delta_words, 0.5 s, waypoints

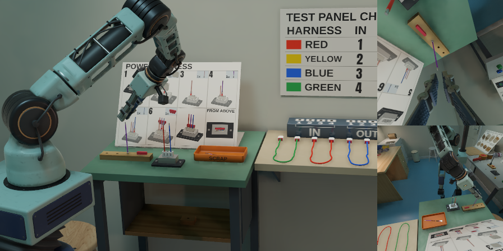R -225 546 1908, -56 74 38, -56 0 -83, 13. Base. Camera 699, -1 30 95, 100 5 0

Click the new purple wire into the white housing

R left 1 down 13 away 1 tipaway 0 close 13 B500500500
